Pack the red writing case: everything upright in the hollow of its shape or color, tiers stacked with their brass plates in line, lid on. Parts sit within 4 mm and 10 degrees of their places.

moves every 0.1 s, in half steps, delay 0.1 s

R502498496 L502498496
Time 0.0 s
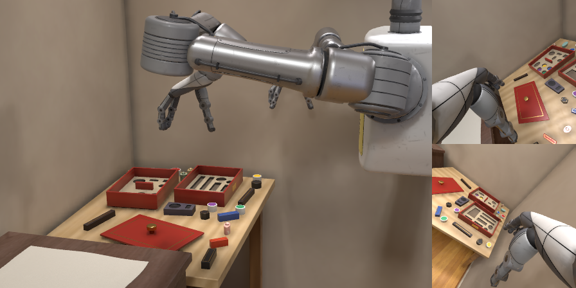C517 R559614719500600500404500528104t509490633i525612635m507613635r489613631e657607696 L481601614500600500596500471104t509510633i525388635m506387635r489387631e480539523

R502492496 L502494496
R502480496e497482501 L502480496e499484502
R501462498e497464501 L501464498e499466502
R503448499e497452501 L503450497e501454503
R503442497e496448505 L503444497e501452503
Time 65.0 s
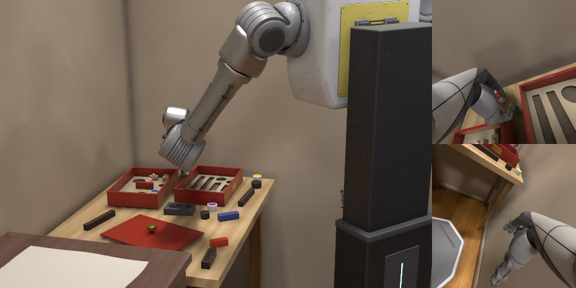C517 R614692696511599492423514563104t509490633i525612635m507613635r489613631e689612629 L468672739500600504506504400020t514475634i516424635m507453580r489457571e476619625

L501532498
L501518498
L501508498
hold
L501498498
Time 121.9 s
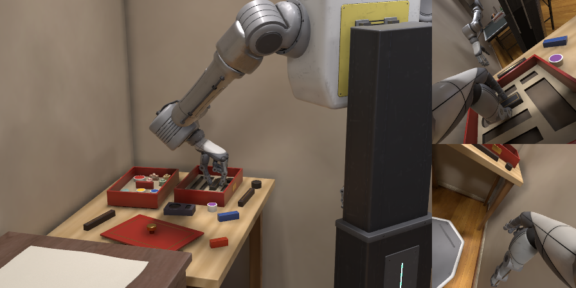C517 R614692696511599492423514563104t509490633i525612635m507613635r489613631e689612629 L496676713503600499403503526012t515470634i517432635m507451568r488454560e469609639

L501474498t499509500i500490500m500499504r500502505
L501454498t498510500i499487500m500502507r501501506
L501440498t498511500i500488500m499502509r501501506
L509448499t499510500i500490500m499502508r500501506
L523468503t499506500r500501505
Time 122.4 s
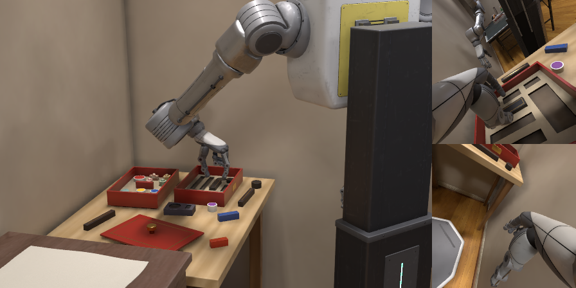C517 R614692696511599492423514563104t509490633i525612635m507613635r489613631e689612629 L497666713503600500403503526031t513482634i516418635m507453576r489455567e466606638

L551486508t500502500
L579494513500498500500
L605498518t500499500i500499500e548528526
L615498520
L604500520500498500500m500500501
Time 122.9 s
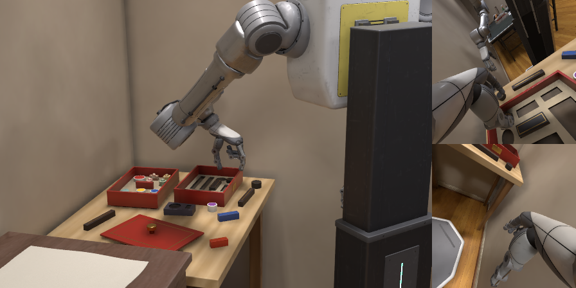C517 R614692696511599492423514563104t509490633i525612635m507613635r489613631e689613629 L518663717503600499403503525036t513486634i516413635m506453580r489456571e474611643

L583506515
L551520508
L525530502
L507528499
L502518496
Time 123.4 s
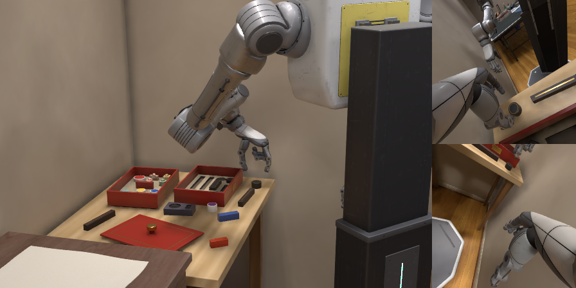C517 R614693696511599492423514563104t509490633i525612635m507613635r489613631e689613629 L530668719503600499403503524036t513486634i516413635m506453580r489456571e482614647

L499508497
L501502498
L501500498
hold
L499500497
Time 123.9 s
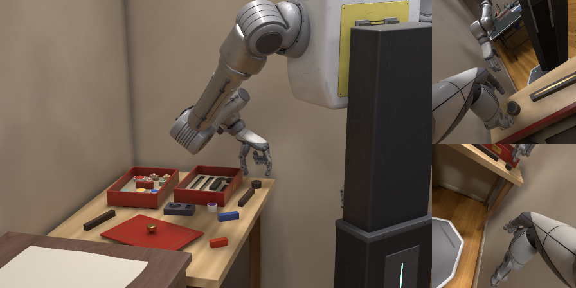C517 R614693696511599492423514563104t509490633i525612635m507613635r489613631e689613629 L530670719503600499403503524036t513486634i516413635m506453580r489456571e482614647

hold
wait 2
L501504498t500498500i500504500
L502514496t501497500i500505500
L502528496i500505500
L501536498t501497500i500505500
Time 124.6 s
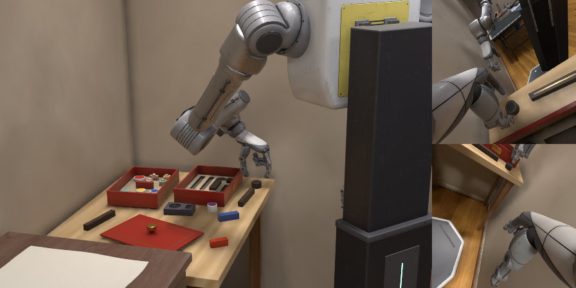C517 R614692696511599492423514563104t509490633i525612635m507613635r489613631e689613629 L531673719503600499403503524032t513483634i516417635m506453580r489456571e483615647

L501532498501500503500i500505500
L501520498t501497500i500505500
L499508497t501497500i500505500
Lt501496500i500505500
Lt501496500i500505500
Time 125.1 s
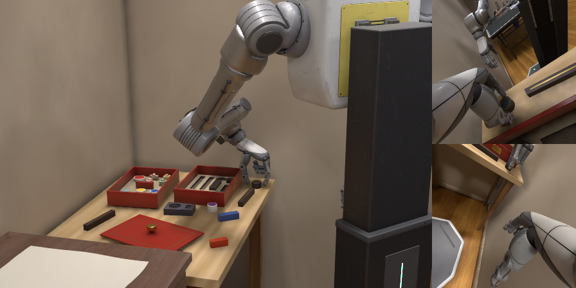C517 R614692696511599492423514563104t509490633i525612635m507613635r489613631e689613629 L530678719502600499403502524024t514479634i517424635m506453580r489456571e485616647

L501498498t501496500i500505500
Lt501496500i500505500
Lt501496500i500505500
Lt500499500i500501499
Lt500496499i500505498m500500499r500500499
Lt501491498i501509497m500500497r500500497
